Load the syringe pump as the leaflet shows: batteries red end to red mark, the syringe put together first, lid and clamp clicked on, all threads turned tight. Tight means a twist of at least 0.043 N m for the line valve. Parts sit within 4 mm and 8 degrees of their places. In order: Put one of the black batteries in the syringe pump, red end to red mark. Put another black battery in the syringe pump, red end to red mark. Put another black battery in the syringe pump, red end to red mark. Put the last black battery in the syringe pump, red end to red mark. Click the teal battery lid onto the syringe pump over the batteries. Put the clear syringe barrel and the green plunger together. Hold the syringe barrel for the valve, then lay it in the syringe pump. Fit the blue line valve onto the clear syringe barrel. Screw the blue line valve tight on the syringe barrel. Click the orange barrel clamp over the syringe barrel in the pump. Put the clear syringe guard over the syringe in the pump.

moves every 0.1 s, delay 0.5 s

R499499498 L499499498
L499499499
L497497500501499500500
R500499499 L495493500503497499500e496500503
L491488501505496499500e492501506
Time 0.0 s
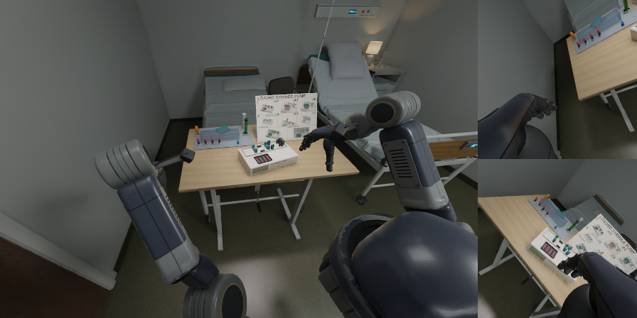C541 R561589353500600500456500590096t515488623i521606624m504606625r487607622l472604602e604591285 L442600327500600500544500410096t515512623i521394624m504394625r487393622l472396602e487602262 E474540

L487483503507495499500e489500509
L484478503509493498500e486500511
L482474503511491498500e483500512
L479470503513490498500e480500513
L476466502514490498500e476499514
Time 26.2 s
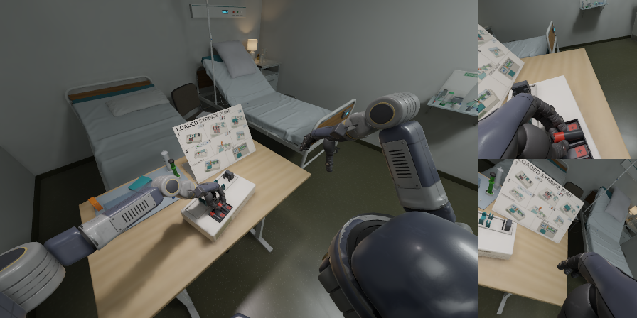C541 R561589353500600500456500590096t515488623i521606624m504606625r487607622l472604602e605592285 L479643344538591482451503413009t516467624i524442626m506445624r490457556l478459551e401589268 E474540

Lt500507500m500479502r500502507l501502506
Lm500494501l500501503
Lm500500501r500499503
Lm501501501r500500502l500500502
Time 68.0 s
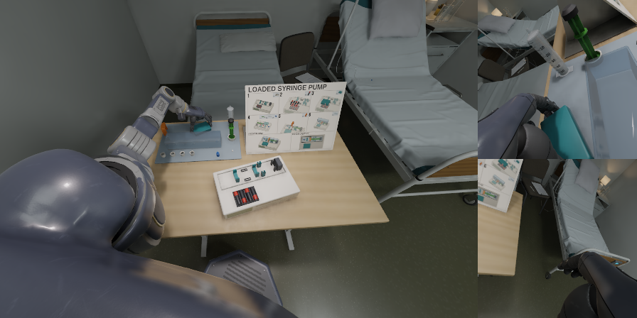C554 R637584258500600500544500590096t515488623i521606624m504606625r487607622l472604602e610586182 L448652409500600500414500449086t515504625i524403626m506403625r490460565l478461559e423590322 E526554

Li499526501m500524498r500500497l500500498
hold
Lr500499497l500499498
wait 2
Li498526500r499499499l500499499
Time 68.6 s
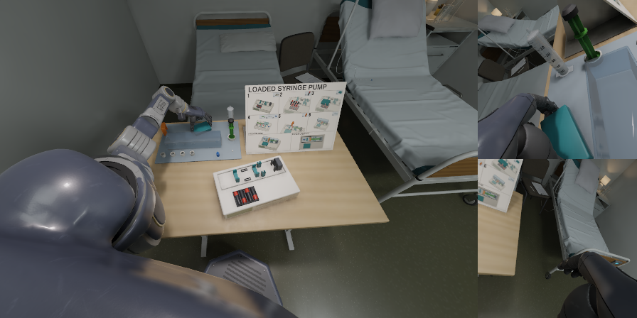C554 R637584258500600500544500590096t515488623i521606624m504606625r487607622l472604602e610586182 L448652409500600500414500449084t515502626i524404626m507403625r491460559l479460554e423590322 E526554

hold
L500498499
L499489499t503453497r500499499l500499499
L499476499
L501462496e484488497
L503451493
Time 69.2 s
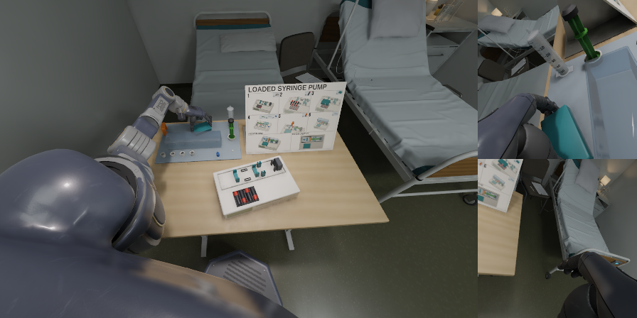C554 R637584258500600500544500590096t515488623i521606624m504606625r487607622l472604602e610586182 L448652409500600500414500449084t515502626i524404626m507403625r490459557l478459552e423590322 E526554

L503443492
L505440489
L510443482500501500500e483482495
L515450473500502500500e482486492
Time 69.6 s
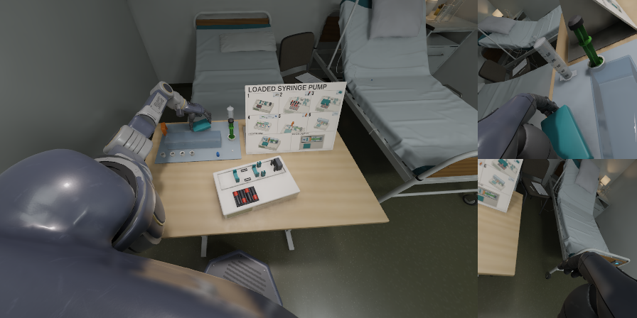C555 R637584258500600500544500590096t515488623i521606624m504606625r487607622l472604602e610586181 L448643408500600500414500449084t515502626i524404626m507403625r490458556l478458551e419587321 E526554

L520465461499503500500e482498485
L525480452499503499500e483507481
L529491447499504499500e485512479
L530495446500504500500e488513480
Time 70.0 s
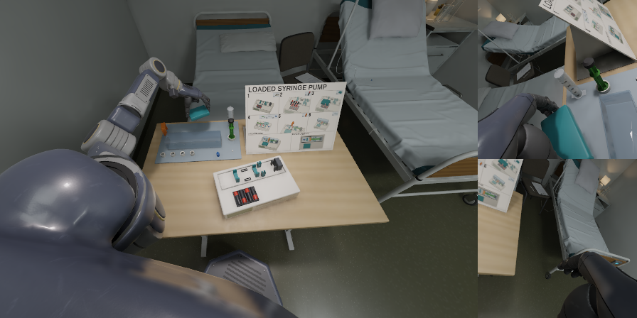C554 R637584258500600500544500590096t515488623i521606624m504606625r487607622l472604602e610586181 L452615402500600501413500450084t515502626i524404626m507403625r490458556l478458551e411580319 E526554

L531497446500504500500e490512482
L531498446499504499500t503454497m499524497r500499500e493511485
L530497446499504499500e495509488
L530497446499504500500e497508491
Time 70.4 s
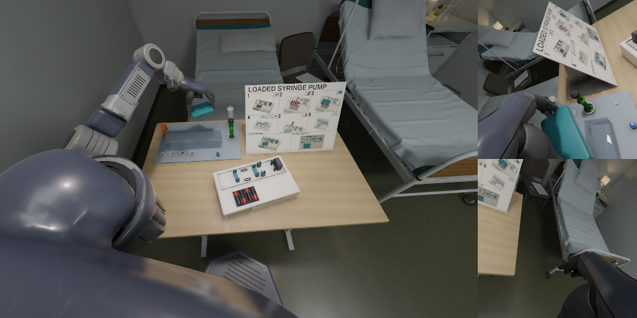C554 R637584258500600500544500590096t515488623i521606624m504606625r487607622l472604602e611586182 L462608384500600501411500454084t515502626i524404626m507403625r490458556l478458551e403582311 E526554

L530497446500503500500e500506495
L530497446500503499500e501504498
L530496446499504499500e503502503
L530497446499504500500e507500509
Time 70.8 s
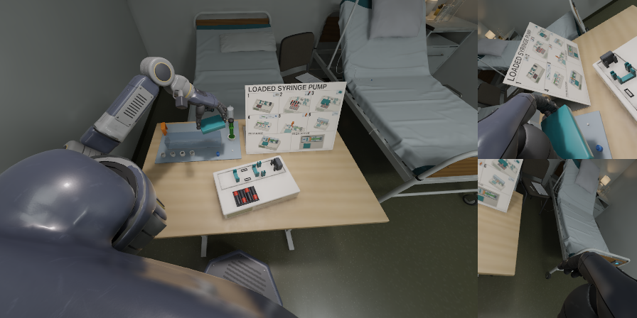C554 R637584258500600500544500590096t515488623i521606624m504606625r487607622l472604602e611586182 L475606361500600501409500459084t515502626i524404626m506404625r490457556l478458551e400586303 E526554

L529502446499504500500e510501512
L528509448499504500500e513505514
L523525457e512515505
L518540467500502499500e508525490
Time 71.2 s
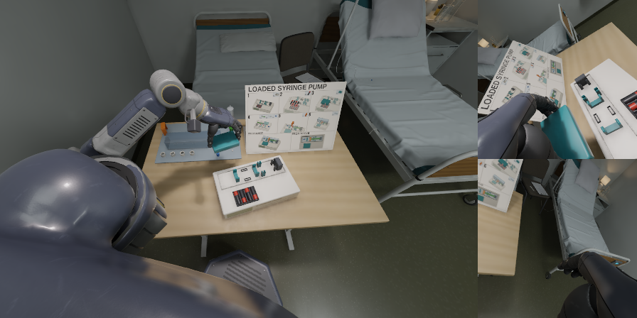C554 R637584258500600500544500590096t515488623i521606624m504606625r487607622l472604602e611586182 L488605338500600501407500463083t516502626i524404626m506404625r490457556l478458551e400588302 E526554

L511549479e502528476
L506550487
L502539492500501500500
L501525495
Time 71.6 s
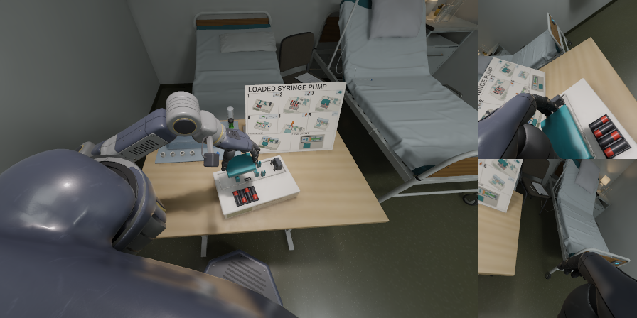C554 R637584258500600500544500590096t515488623i521606624m504606625r487607622l472604602e610586182 L501613315499600500405500468083t516502626i524404626m506404625r490457556l478458551e404591307 E526554

L500513498
hold
hold
L499499499
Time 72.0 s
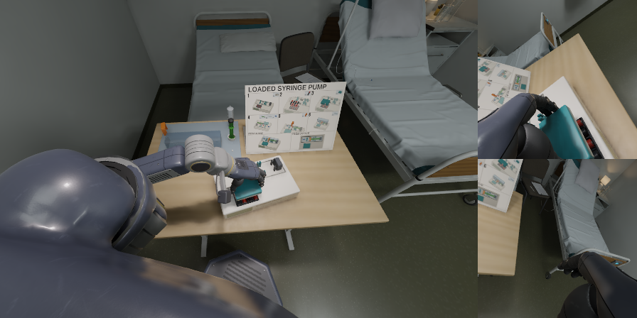C554 R637584258500600500544500590096t515488623i521606624m504606625r487607622l472604602e611586182 L504630310500600500405500469083t516502626i524404626m506404625r490457556l478458551e405601297 E526554

L499500499t502455498i498526501m499524498
L498507499501500501500
L497515499
L497515499500500501500
L498511499
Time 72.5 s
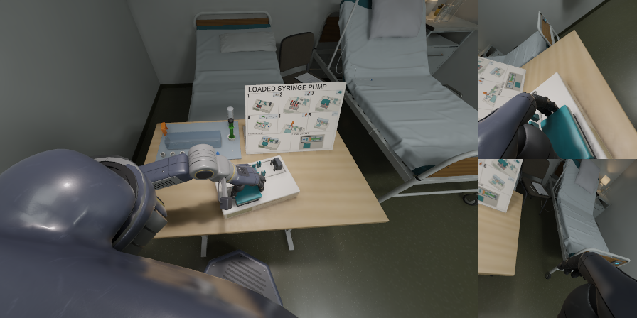C554 R637584258500600500544500590096t515488623i521606624m504606625r487607622l472604602e611586182 L505633309500600500405500470084t516502626i524404626m506404625r490457556l478458551e404602295 E526554

L499509500
L499511500
L499514500
L499517500t502451497i499524501m500523498
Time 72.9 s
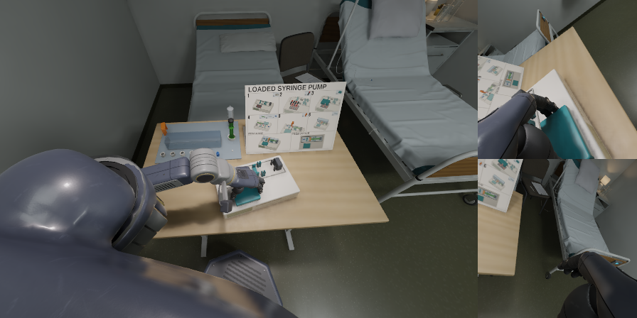C554 R637584258500600500544500590096t515488623i521606624m504606625r487607622l472604602e611586182 L504639309498600501405499470084t516502626i523404626m506404625r490457556l478458551e404603293 E526554

hold
L498515500
hold
hold
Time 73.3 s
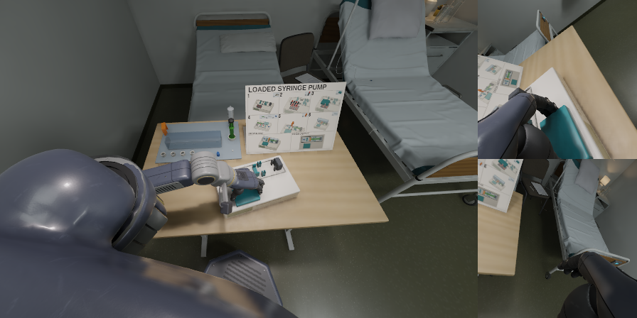C554 R638584259500600500544500590096t515488623i521606624m504606625r487607622l472604602e611586183 L505640310500600502405500470084t515503625i523405626m505405625r490457556l478458551e404603292 E526554

L498511500
L498507500
L499503500
L499500500
L499497500
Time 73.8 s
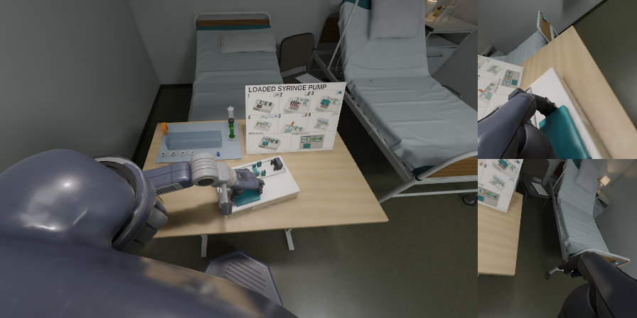C554 R638584259500600500544500590096t515488623i521606624m504606625r487607622l472604602e611587183 L505640310500600502405501469084t514503625i523405626m505405625r490457556l478458551e403603292 E526554

L499494500
hold
L499495499
hold
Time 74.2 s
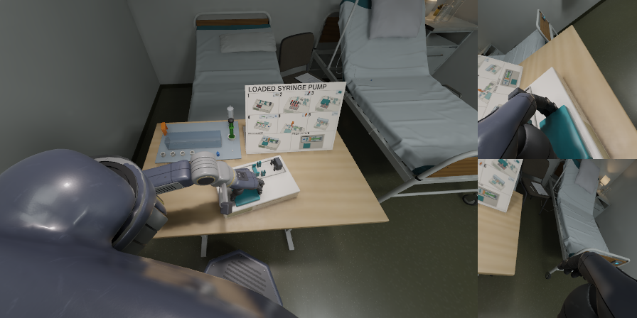C554 R637584258500600500544500590096t515488623i521606624m504606625r487607622l472604602e611586182 L504639309499600501405499470084t515503625i523404626m505404625r490457556l478458551e404603292 E526554

hold
Lt500464500i499519501m500518499
Lt500488502i500506501m500506500
Lt500501500i500499500m500499500
Lt500502500i500498500m500498500
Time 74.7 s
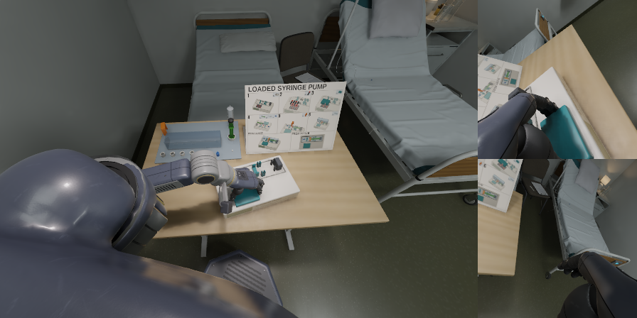C554 R637584258500600500544500590096t515488623i521606624m504606625r487607622l472604602e611586182 L504639309498600501405498470084t515502626i524404626m506404626r490457556l478458551e403603292 E526554

Lt500502500i500497500m500497500
Lt500502500i500496500m500496500
L499500500t500504499i500495499m500493500r500502503l501502503
Lt500505499r500502506l501503504
Lt500504499i500498499r500500505l500501503
Lr500501503l500501502
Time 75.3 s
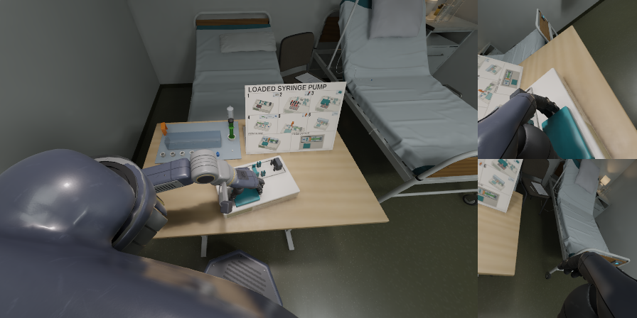C554 R637584258500600500544500590096t515488623i521606624m504606625r487607622l472604602e610586182 L504638309498600501405499470089t515505625i524401626m506401626r490457556l478458551e404602293 E526554

Lt500502500i500499500r500500502l500500502
Lr500500502
Lr500500502l500500502
Li499500500r500500502
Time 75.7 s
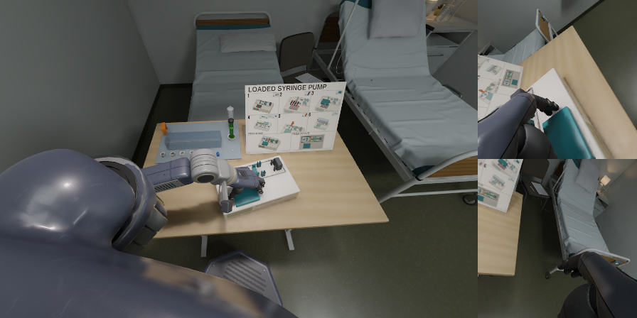C554 R637584258500600500544500590096t515488623i521606624m504606625r487607622l472604602e611586182 L504638309498600501405499470096t515510624i524396625m506394626r490459561l479460555e404602293 E526554

L499501499r500500502l500500502
Lr500500502
L499498500r500501501
L499492500l501500501
L499485499500499500500
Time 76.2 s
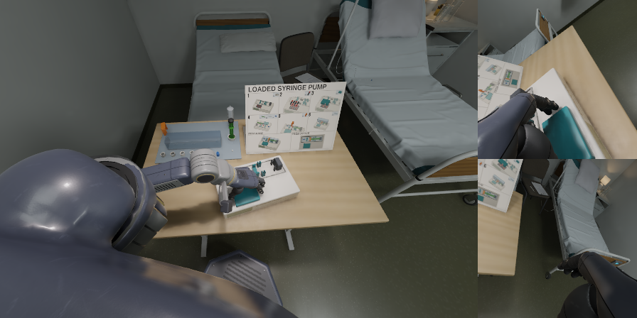C554 R637584258500600500544500590096t515488623i521606624m504606625r487607622l472604602e611586182 L504638309498600501405499470096t515512623i524395625m506394626r490459564l478460557e404602293 E526554

L499478499
L499474499
L500478499l500501500
L500485499
